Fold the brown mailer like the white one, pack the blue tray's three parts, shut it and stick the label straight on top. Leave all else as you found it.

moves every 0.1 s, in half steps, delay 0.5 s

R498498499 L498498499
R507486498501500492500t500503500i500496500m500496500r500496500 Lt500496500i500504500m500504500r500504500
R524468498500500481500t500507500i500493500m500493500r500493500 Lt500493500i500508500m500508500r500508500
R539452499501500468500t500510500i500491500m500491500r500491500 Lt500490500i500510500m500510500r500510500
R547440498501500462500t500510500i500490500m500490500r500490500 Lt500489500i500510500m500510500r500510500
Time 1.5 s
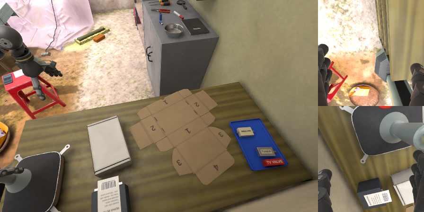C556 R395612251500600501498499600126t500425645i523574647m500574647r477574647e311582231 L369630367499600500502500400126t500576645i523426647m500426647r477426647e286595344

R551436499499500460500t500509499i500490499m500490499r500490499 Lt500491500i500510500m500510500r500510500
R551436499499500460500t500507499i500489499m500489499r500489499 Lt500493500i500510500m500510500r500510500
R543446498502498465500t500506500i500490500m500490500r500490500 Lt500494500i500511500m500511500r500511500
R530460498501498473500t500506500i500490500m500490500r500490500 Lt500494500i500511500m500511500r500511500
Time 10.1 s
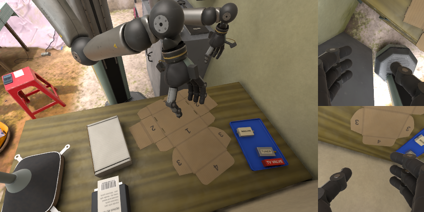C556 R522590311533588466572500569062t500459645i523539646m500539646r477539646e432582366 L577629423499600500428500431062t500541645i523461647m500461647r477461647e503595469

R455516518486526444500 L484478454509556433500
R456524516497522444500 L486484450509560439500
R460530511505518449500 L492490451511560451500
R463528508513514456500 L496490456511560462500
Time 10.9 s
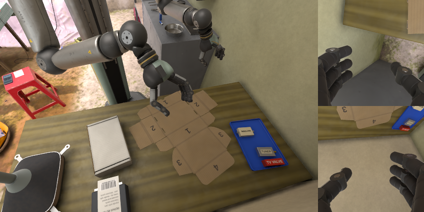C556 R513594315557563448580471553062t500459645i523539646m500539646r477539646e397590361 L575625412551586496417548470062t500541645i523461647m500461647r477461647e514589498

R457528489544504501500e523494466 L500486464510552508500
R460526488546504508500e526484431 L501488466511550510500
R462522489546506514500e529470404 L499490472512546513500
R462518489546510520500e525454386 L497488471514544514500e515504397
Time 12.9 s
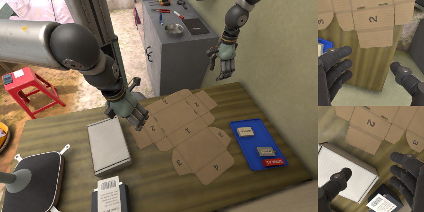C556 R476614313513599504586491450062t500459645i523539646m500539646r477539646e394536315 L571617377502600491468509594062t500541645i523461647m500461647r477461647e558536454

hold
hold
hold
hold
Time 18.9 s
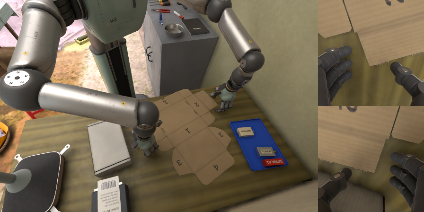C556 R484661305491599509574513434062t500459645i523539646m500539646r477539646e422566306 L584661365496599512478487597062t500541645i523461647m500461647r477461647e564565421

R509502548502490501500e527480503 L470504579501488503500i500501500e531474557
R509502548502488501500e530482504 L471504577502490501500
R506502538502490501500e524490504 L476504562502492501500r500501500
R503502529502494501500 L482504546504494501500
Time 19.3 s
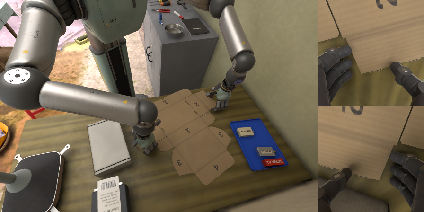C556 R483664309491599508575512435062t500459645i523539646m500539646r477539646e422564306 L581664369497599512477488596062t500541645i523461647m500461647r477461647e568563426

R501502515 L491504526504496501500
L496504511
Li500501500m500501500r500502500
Ri500500501m500500501
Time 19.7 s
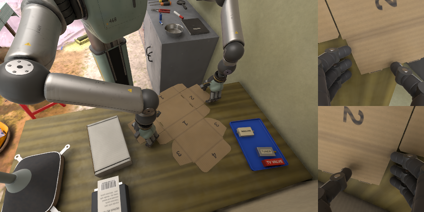C556 R484664318491599508580512441062t500459645i523539646m500539646r477539646e426559306 L575664384496599511470489595063t500541645i523461647m500461647r477460647e575557441

R499498502t500502500i500498501m500498501r500498501 L499502504t500498500i500502500m500502500
R506486496500498500500i500499500m500499500r500499500e510488501 L501488498500500500500t500495500i500505500m500505500r500505500
R511472487499496496500t500507499i500496499m500496499r500496499e503476499 L498474493496502501500t500491500i500509500m500509500r500508500
R516464484500486483500t500512498i500494499m500494499r500494499e473478493 L468464499481510500500t500489500i500511500m500511500r500510500
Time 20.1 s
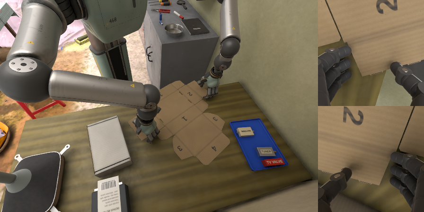C556 R485664322490599508581512443062t500459645i523539646m500539646r477539646e427559306 L572664389496599511467488594064t500541645i523461647m500460647r477460647e577557446

R516466484502478469500t500500501i500499500m500500501r500500501e439484487 L428466513465516496500t500488500i500511500m500511500r500511500
R516478484503470456500t500497501i500502501m500502501r500502501 L395476527453520496500t500489500i500511500m500511500r500511500
R519486481502464448500i500503500 L380486528444524497500t500494498i500503499m500503499r500503499
R520494479503462444500t500497500 L367494529439526498500t500499500i500501500m500501500r500501500e498540631
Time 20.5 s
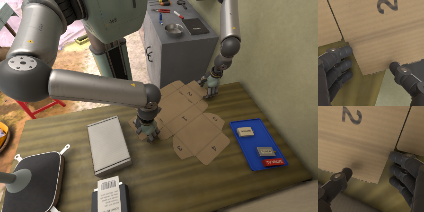C556 R486662321491599507582512444060t500460645i523538647m500538647r477538647e427558306 L573663389496599510467489594058t500539645i523464647m500463647r477463647e577557446

R523494478503462442500 L361496527437528497500t500498500i500502500m500502500r500502500e486550629
R521496478502464448500 L375500524441524498500t500495500i500503500m500503500r500503500e473560620
R517496483501470456500 L400504518452520498500t500501500i500501500m500500501r500500501
R515498486503476463500 L415508512458518498500t500499500i500501500m500502500r500502500
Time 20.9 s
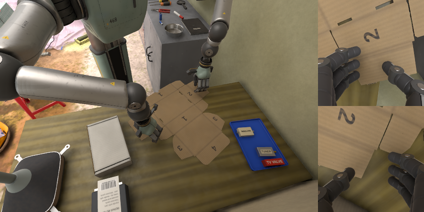C556 R491656317515598509591490460055t500464645i523536647m500536647r477536647e415554304 L556657391498598483479517596033t500526645i523476647m500475647r477476647e580555464

R516498484503476463500 L421514513458516498500t500494498i500504499m500504499r500504499
R519496483501474460500 L426520516456514499500t500500501i500501501m500502500r500502500
R518496485502472458500 L432524518456514497500t500498500i500501500m500502500r500502500
R519496483501468454500 L447534517458510498500t500502501i500499500m500500501r500499500
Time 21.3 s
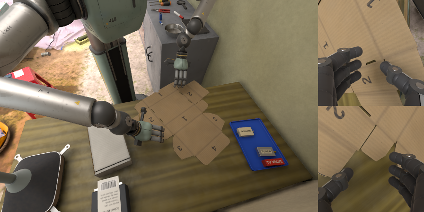C556 R496654313548586520588454485058t500462645i523537646m500537647r477537647e394559305 L528656396494583444497556583028t500523644i523478646m500477646r477477646e578566491

R524498479502464448500 L469546515461506501500
R524498481502468452500 L487546508474504501500
R517498487503474463500 L496536499487502502500
R511496493502486477500 L498520495494500500500e491522497
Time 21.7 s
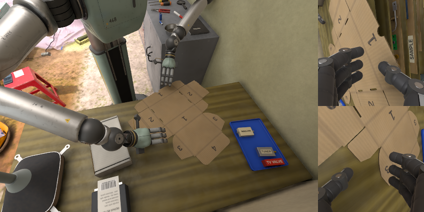C556 R501653310565569532573431500058t500461645i523537646m500537647r477537647e389564306 L512658398487563423506578562025t500522644i523480647m500479646r477479646e571579503

R503498499501494490500 L498508499
hold
hold
hold
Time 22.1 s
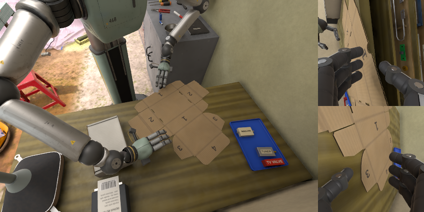C556 R506652306575543550543411513058t500461645i523537646m500537647r477537647e394573307 L506667400483544412508590543026t500522645i523479646m500479647r477479646e566592503

hold
R499498502
L502500501
hold
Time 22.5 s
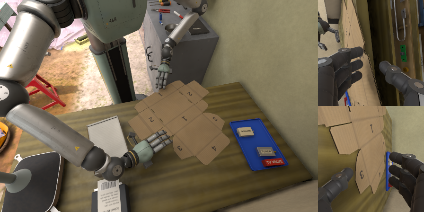C556 R506652305575537554535408514058t500461645i523537646m500537647r477537647e397577307 L506668399483542411508591541026t500523645i523479646m500479647r477479646e565594503

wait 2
L507500492493496502500t500497500i500503500m500505499r500503500
L512500483486492504500t500496500i500504500m500506499r500504500
R497500501 L514500479480490503500t500496500i500504500m500506499r500504500
L516500478480490502500t500496500i500504500m500505500r500504500
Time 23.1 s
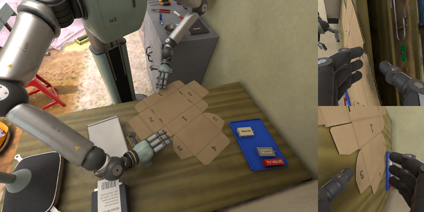C556 R507652305575537554536408514058t500461645i523537646m500537647r477537647e397577307 L506668399483542411508591541026t500523645i523479646m500479647r477479646e565594503

R497500503 L512502485485492501500t500496500i500504500m500504500r500504500
R499500504 L507502492489494500500t500496500i500504500m500504500r500504500
L503498497t500496500i500504500m500505500r500504500
L500496500t500496500i500504500r500504500
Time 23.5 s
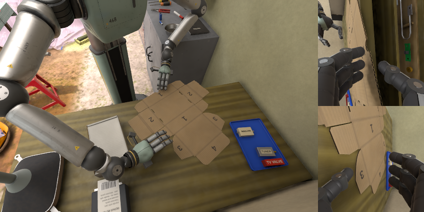C556 R507652305575537554536408514058t500461645i523537646m500537647r477537647e397577307 L508669396486536408505593535019t500520645i523482646m500483646r477481646e564597502

L500488500501500503500t500496500i500504500m500505500r500504500
L503476499500500506500t500496500i500505500m500505500r500504500
L503456497499498510500t500501500i500505500r500504500
L504440495499498515500t500501500i500505500m500501500r500504500
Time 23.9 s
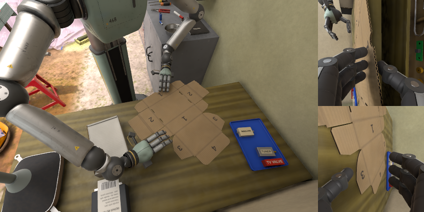C556 R506653305575537554536408514058t500461645i523537646m500537647r477537647e397577307 L511669393491526404503597526010t500516645i523486646m500488646r477486646e561602499

L506430494500498517500i500504500r500505500e519458513
L506428494500498519500t500495498i500501499m500503499r500501499
L505428493500498519500t500487494i500504497m500507497r500504497
L505430493500498517500t500479490i500508496m500511495r500508496
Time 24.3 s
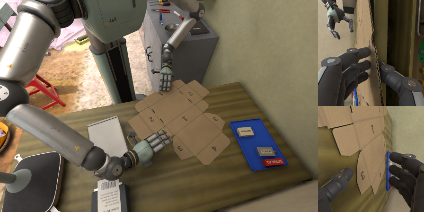C556 R506653305575537554536408514058t500461645i523537646m500537647r477537647e397577307 L511665393490526404500597526002t500513645i523491646m500493647r477490646e562601500

L504444495499498515500t500479489i500509495m500512494r500510495
L503462497499498510500i500509496
L500480500t500481490m500513494r500510495
Li500509496
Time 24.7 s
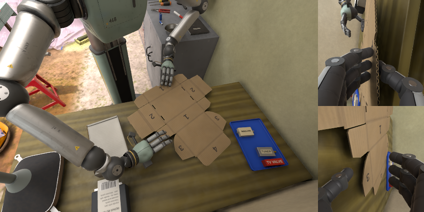C556 R506653305575537554536408514058t500461645i523537646m500537647r477537647e397577307 L513650391489524404486596526001t500513645i523495646m500495647r477494646e565593504

L499498502
hold
R501498503t500502500i500498501m500498500r500498500
R509502510503502499500t500505500i500495501m500494500r500495500
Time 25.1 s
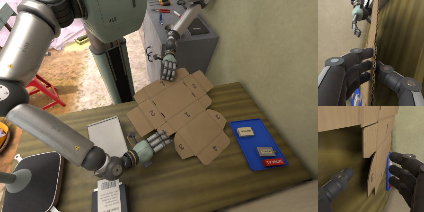C556 R506653305575537554536408514058t500461645i523537646m500537647r477537647e397577307 L513640390488523403477594525000t500510644i523496645m500495646r477494645e566587507

R522504521507504498500t500509500i500492500m500491500r500491500
R534506531507502498500t500511500i500490500m500489500r500489500
R542506536t500512500i500489500m500489500r500488500
R549506541499500497500t500512500i500488500m500488500r500488500e536510500
R549504543497498497500t500508500i500493500m500494500r500494500e538510501
R541502535t500506500i500494500m500494500r500494500e531510502
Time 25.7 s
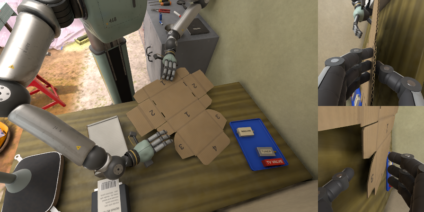C556 R508653307576536554535407512052t500464645i523534647m500534647r477534647e398578307 L514639390488523403477594525000t500510644i523496645m500495646r477494645e566586508

R531502528496500499500t500503499i500498499m500497499r500498499
R519500519491496497500t500509497i500495498m500494498r500494498 L497502501502500501500
R507500509485492495500t500501500i500499500m500499500r500499500 L497504501504500501500
R502502505473488493500t500505498i500497499m500497499r500497499 L499508502508500503500
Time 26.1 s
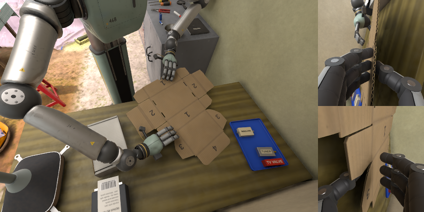C556 R518655315576534555534407511026t500477645i523521647m500520647r477520647e403581308 L514640390488523403477594525000t500510644i523496645m500495646r477494645e566586508

R502502507463484491500t500508497i500496499m500495499r500496499 L499514502509500503500
R504500508457480489500t500509496i500495498m500495498r500495498 L499516504511502504500
R506500508453476488500t500505499i500497500r500498500 L501518503513502505500
R509498510450470480500t500501500i500498500m500501500r500501501 L504522499514498507500
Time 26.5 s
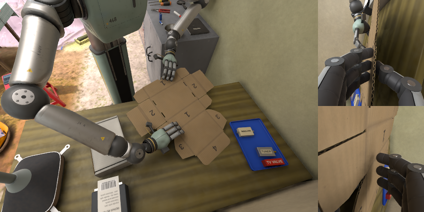C556 R524655320576535555532407516015t500483644i523517646m500515646r477515646e408582308 L514640390488524404477594526000t500510644i523496645m500495646r477494645e566586508

R513496511448464473500t500501500 L510526497518494510500i500510495m500513493r500509496
R519492511446458466500t500502500 L513530494520492516500
R521490512447454462500t500503499m500501501r500501500e548474502 L515532493521492518500e512492479
R521490514445454457500t500506498 L519532490522490521500i500508497m500512494r500508497
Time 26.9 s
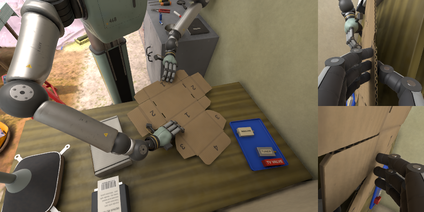C556 R525656321572545553521413545008t500486643i523517646m500511645r477512645e411577307 L514643390487531406474591533000t500510644i523496645m500495646r477494645e567585508

R520488516444456453500e527492503 L521530488524490521500
R515490522447458452500t500509497i500492498e514504503 L521526488524488521500i500505498r500510496
R510492527450462449500t500509497m500499500r500499500e503512503 L522522486522488521500
R498494529454466450500t500509497e497512501 L519518488517492517500t500479489i500503499r500513495
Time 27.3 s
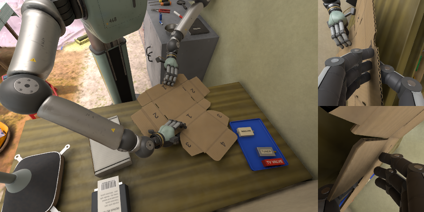C556 R528655322568550553487436576015t500480645i523521648m500512645r477513646e417571306 L516650390487541410464583543000t500511644i523497644m500496646r477494645e568584507

R489494532459468454500e489510500 L517516489514492514500
R477496534461470461500e484508498 L511510493509494510500
R468502536463472466500t500506499e477506498 L506506494506496506500
R461510539464474470500t500505499i500498499m500501500r500501500e475508498
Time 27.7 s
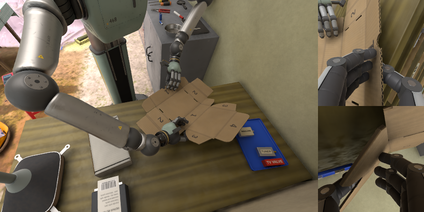C556 R533653325568548555447481583015t500480645i523520648m500513646r477513646e423569306 L520657388486554417449568552000t500512644i523499644m500496646r477492646e570582503

R458516540463476472500t500503499i500500499e471506498 L499500496
R459518539464478475500t500499501i500502501m500504501r500503501e471504498
R460520537465478479500r500503501e473506499
R475512523479486488500
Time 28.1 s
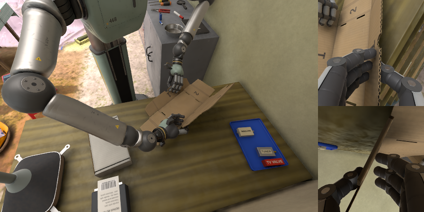C556 R530652330571542557431525568012t500482644i523515646m500512646r477513646e420570306 L523660387485560421441559556000t500512644i523499644m500496646r477492646e572581500

R490504511
hold
R499498502500500500500 L499498502500500500500
Rt500502500
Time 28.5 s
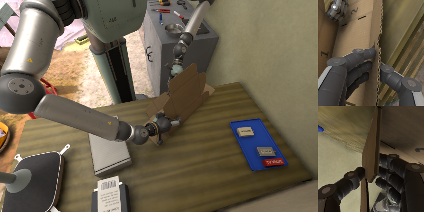C556 R522656337570544557429555544014t500482645i523515646m500514646r477514646e414571306 L523661386485560422441558556000t500512644i523499644m500496646r477492646e572581499

hold
Rt500503499
hold
Rt500503499 Li500502499r500514494
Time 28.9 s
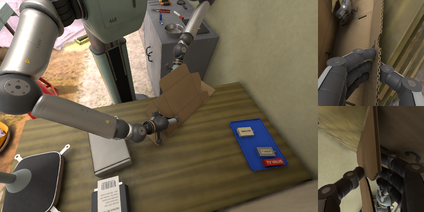C556 R520657339569545557430560538017t500481645i523516647m500516647r477516647e411571305 L524661386485560422441558556000t500512644i523499644m500496646r477492646e572581499

R491502507497498497500t500503499 L496498499
R482506515490494492500t500503499e485508501 L495498496499498504500
R483506517491494495500e487512502 L495498496
R490502511496496499500t500503499e493510502 L497498497
Re502504501
R499500504
